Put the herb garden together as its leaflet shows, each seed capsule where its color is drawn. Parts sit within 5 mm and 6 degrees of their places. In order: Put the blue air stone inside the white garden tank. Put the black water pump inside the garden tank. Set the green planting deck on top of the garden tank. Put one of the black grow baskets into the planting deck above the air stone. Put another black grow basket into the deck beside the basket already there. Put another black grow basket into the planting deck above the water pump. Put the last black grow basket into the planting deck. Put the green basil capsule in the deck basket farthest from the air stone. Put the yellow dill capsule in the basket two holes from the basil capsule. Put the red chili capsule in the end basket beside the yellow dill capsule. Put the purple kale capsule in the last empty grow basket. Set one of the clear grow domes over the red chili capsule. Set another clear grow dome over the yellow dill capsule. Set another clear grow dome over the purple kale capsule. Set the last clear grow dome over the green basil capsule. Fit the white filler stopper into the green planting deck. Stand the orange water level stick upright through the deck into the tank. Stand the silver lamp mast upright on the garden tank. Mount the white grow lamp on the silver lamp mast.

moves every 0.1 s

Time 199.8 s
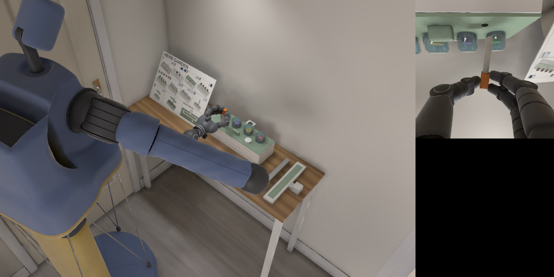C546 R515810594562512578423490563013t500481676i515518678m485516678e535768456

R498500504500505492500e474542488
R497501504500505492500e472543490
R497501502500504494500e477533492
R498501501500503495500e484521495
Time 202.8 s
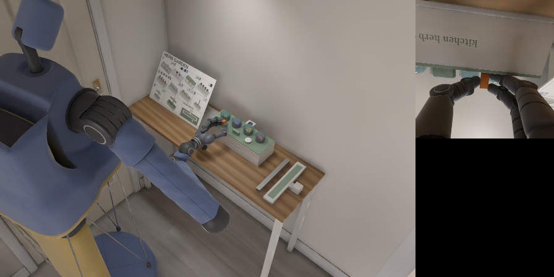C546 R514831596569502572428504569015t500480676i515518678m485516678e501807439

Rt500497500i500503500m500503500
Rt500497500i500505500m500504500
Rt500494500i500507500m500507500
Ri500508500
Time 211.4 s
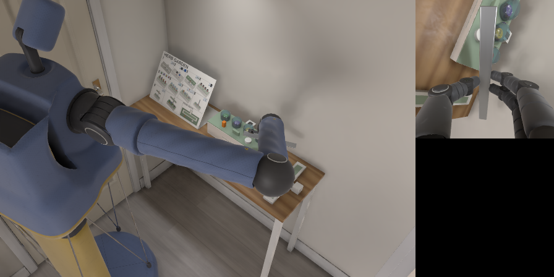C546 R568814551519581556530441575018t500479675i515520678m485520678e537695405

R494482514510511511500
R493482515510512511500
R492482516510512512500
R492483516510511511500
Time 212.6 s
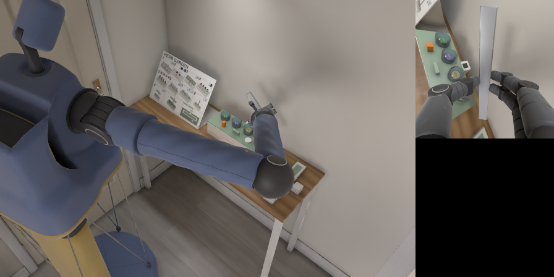C546 R560794573519561577584449519018t500479675i515520678m485520678e537698405

R490486519511512511500
R491486520511512510500
R490487520511512509500
R489488521511512509500
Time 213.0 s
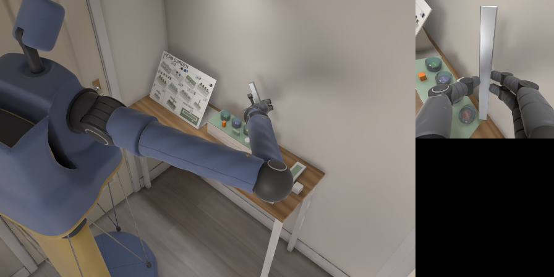C546 R557789582525551582592461496018t500479675i515520678m485520678e538705407

R489489521511513508500
R489491522511513508500t500527487m500475489
R489494522512513507500
R490497522512514506500
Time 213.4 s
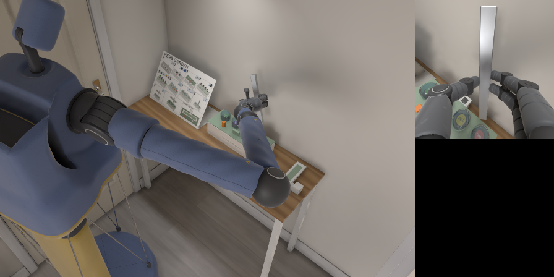C546 R554786592536541584593474473018t500479675i515520678m485520678e539719412

R489501522512514506500
R490506520512514505500
R491512517513514504500
R492518513513514503500
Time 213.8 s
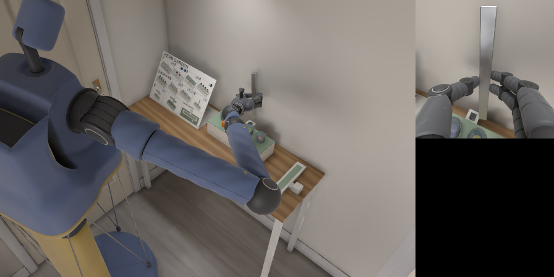C546 R551790600550530581587487452018t500479675i515520678m485520678e538742420

R493522510512514502500
R495523506512514502500
R496523503510513501500
R498516500507509500500
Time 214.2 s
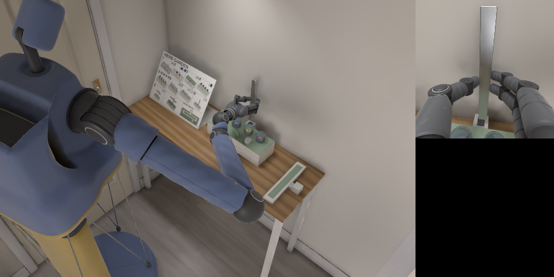C546 R550800603564520575576499435018t500479675i515520678m485520678e527773430

R497509499505506499500
R499503499
R498501500
hold
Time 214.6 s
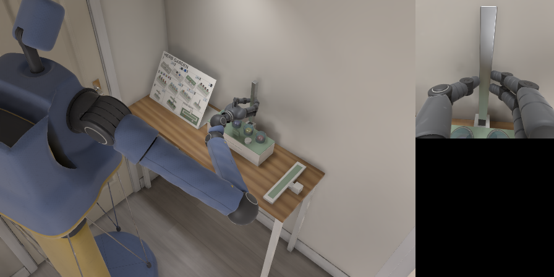C546 R550801603566518573574500433018t500479675i515520678m485520678e524777431

hold
hold
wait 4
R495501496501500500500
R493503493501499500500e502493493
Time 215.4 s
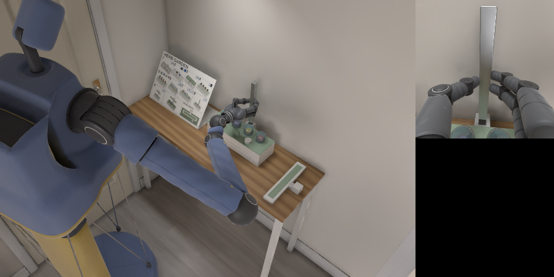C546 R549802602566517573575501433018t500479675i515520678m485520678e524778431

R494506494
R497506498500499500500
R499506501
R500504502
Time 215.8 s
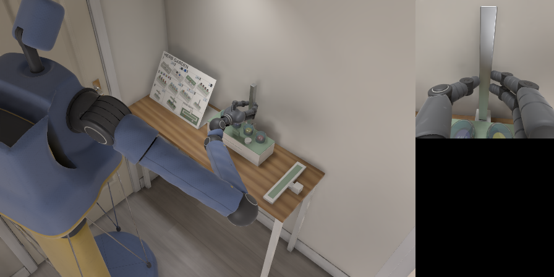C546 R548805601565517574575501434018t500479675i515520678m485520678e524777430

R500504502
R500504501
R499505499
R498508498t500527488i500476489
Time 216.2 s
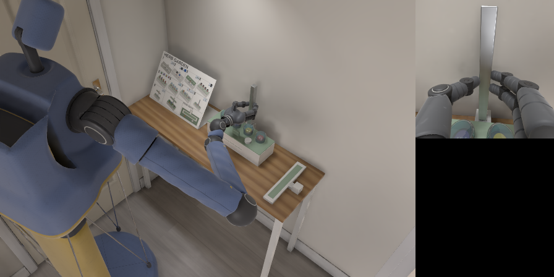C546 R549806602565517574575501434018t500479675i515520678m485520678e523778430

hold
Rt500528486i500477490m500476490
R498508500
hold
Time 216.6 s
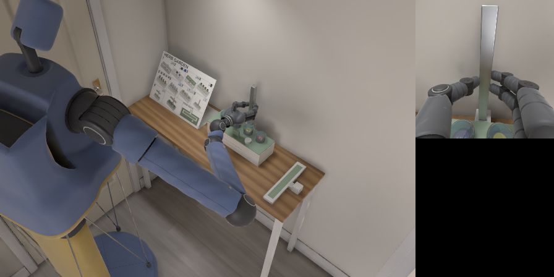C546 R549806601565516574575501434018t500480675i515520678m485520678e523779430

R498507500
R498502500
R498495500
R499488500499499501500
R501481501
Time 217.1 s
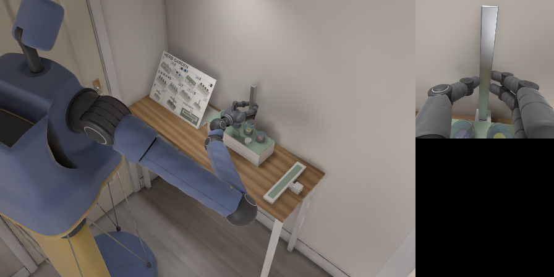C546 R549805602564518574576501435018t500480675i515520678m485520678e524778430

R501482500500499501500
R499489500e508486497
R500495500500499500500
hold
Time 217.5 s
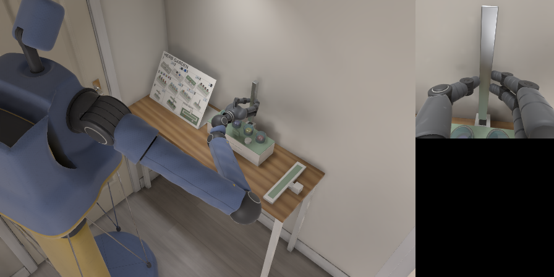C546 R550801602563519575576502435018t500480675i515520678m485520678e527773429

hold
hold
R498497500
hold
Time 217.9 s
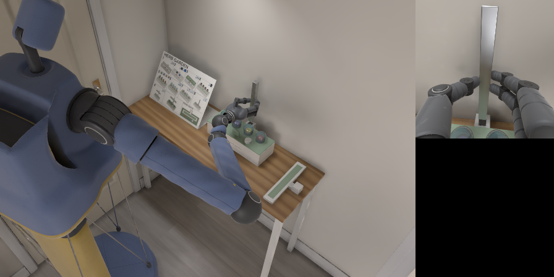C546 R550800602563519575576502436018t500480675i515520678m485520678e527773429

hold
hold
R496501496
R493504493
R494506494
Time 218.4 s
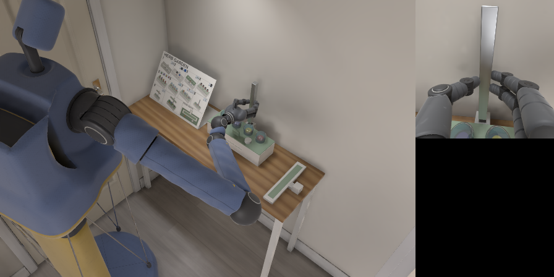C546 R549802601563519575576502436018t500480675i515520678m485520678e526773428

R497507499
R500506501
R500505502
R500503502
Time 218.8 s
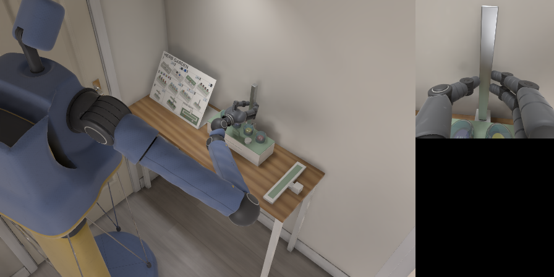C546 R549805601563519575577502436018t500480675i515520678m485520678e525775429

R500504501
R499505499
R498506498
R498503499
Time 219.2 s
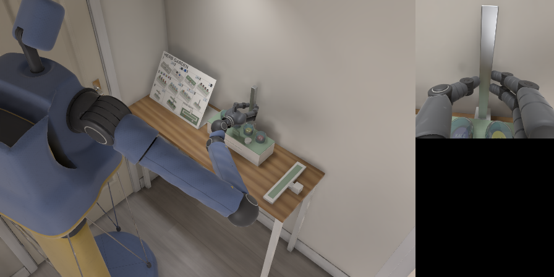C546 R549808601563519575576502436018t500480675i515520678m485520678e524776429

R498500499
hold
hold
R498505500
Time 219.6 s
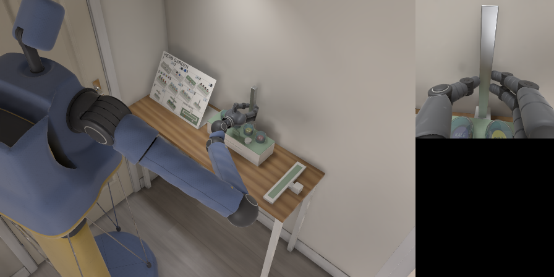C546 R549808601563518575576502436018t500480675i515520678m485520678e524777429

R498513501
R498519501499499500500e498504501
R498519500e499503501
R498515500
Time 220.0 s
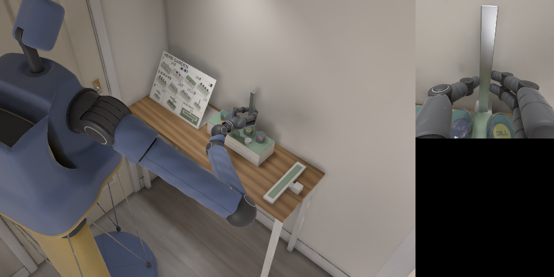C546 R549816601562519576577501436018t500480675i515520678m485520678e523779429

R498510499
R499503499
hold
R498498500
hold
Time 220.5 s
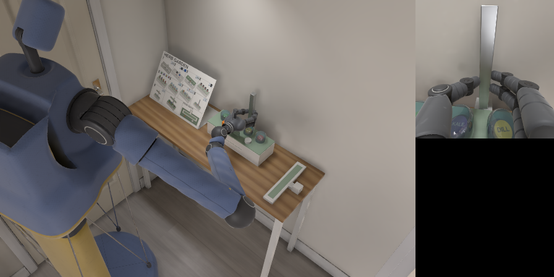C546 R549818601562519576577501436018t500480675i515520678m485520678e522781430

Rt500521491i500482493m500481493
Rt500507497i500494498m500493498
Rt500499500i500501500m500501500
Rt500498500i500502500m500502500
Rt500497500i500503500m500503500
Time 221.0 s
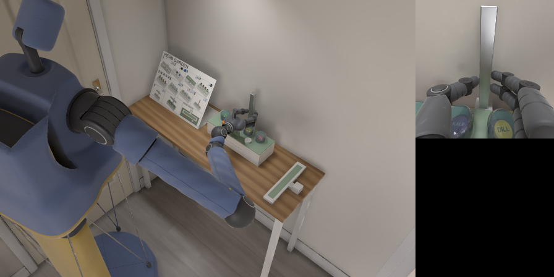C546 R549818601562519576577501436023t500477675i515522678m485522678e522781430

Rt500496500i500504500m500504500
Rt500493501i500506500m500507500
Rt500495501m500505500
hold
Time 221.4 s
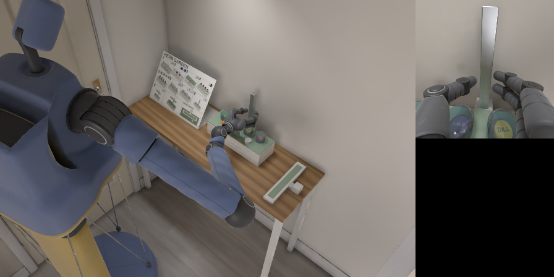C546 R549818601562519576577501436034t500471676i515528678m485528678e522781430

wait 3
Rt500499501
hold
R497499498t500499500
R493499493
R488498488t500496500i500503500m500504500
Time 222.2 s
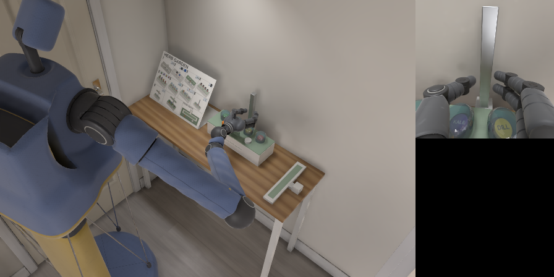C546 R548819600562519576577501436036t500470677i515529678m485529678e522781429

R484498483498499499500t500492500i500508500m500508500
R483498482496496498500
R487498481493492497500e516463481
R492497482490489495500
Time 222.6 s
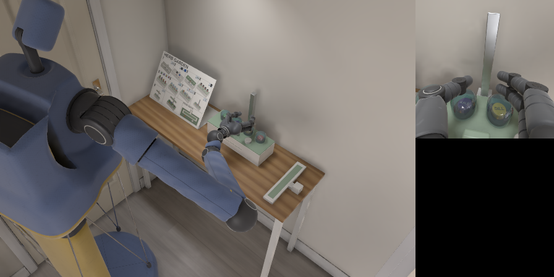C546 R542819593559522578580496441051t500463677i515536678m485536678e524774422

R498496482488488494500
R499498481487487494500
R501497480487486494500
R503497479487486494500
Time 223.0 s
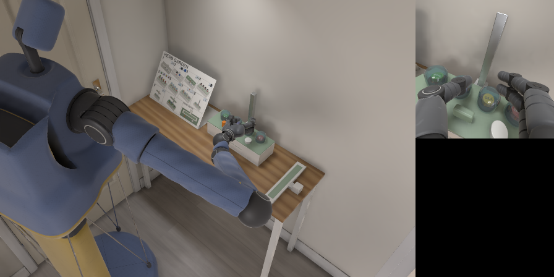C546 R541818586546532583589480458052t500462677i515536678m485536678e532751414

R505497478487486494500
R506498478488486494500
R508497478488486493500
R509497478488486492500
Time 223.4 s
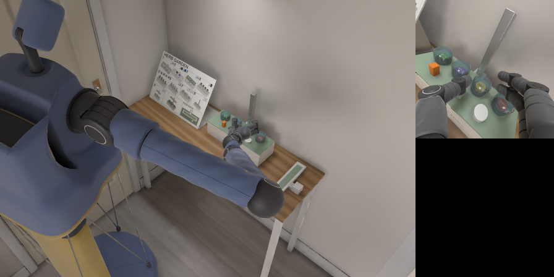C546 R544818576534543584592466481052t500462677i515537678m485536678e537727409

R510497478489486492500
R510498478489486493500
R511498477489487493500
R512498477489487492500
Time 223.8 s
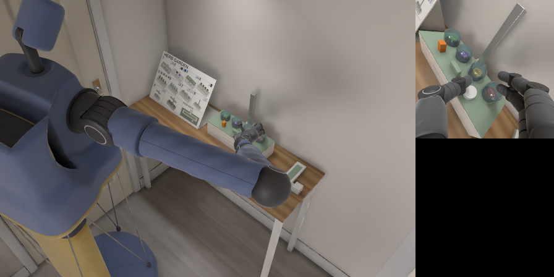C546 R548818567522553582589455505052t500462677i515537678m485536678e538709406

R513498477489487492500
R514497477488487491500
R515498476488487491500
R517498476488487491500
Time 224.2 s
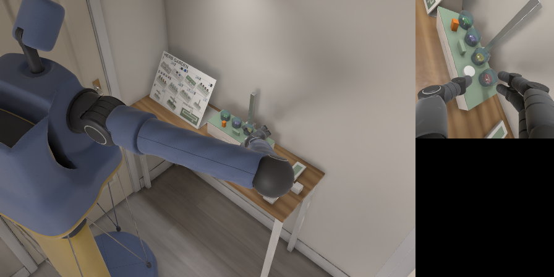C546 R554819557514564576580447529052t500462677i515537678m485536678e537695405

R518499475488488492500
R519499474488489492500
R520500473487489491500
R522499473487490491500
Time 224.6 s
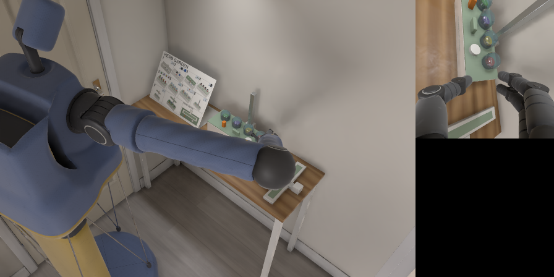C546 R562819545510574566566445551052t500462677i515537678m485536678e536685405

R525501471485491491500
R528502470484492492500
R530503470483494493500
R532504469482497493500
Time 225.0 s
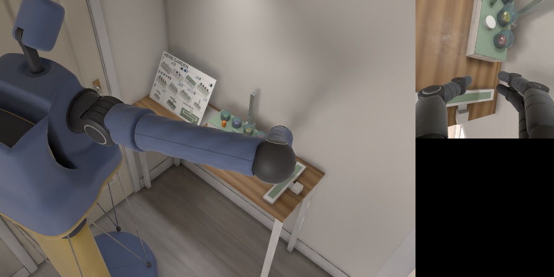C546 R574821532512586550553452570052t500462677i515537678m485536678e536680405

R533507469482500495500
R534509471482502496500
R533511475482504498500
R529512478483506500500
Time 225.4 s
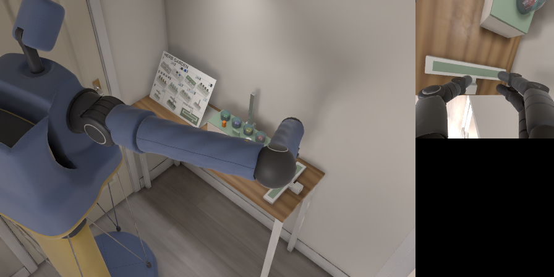C546 R589825519517595527552468580052t500462677i515537678m485536678e538691407

R525514481485507501500
R521516484487507501500
R517518488487507502500
R513518492488507503500
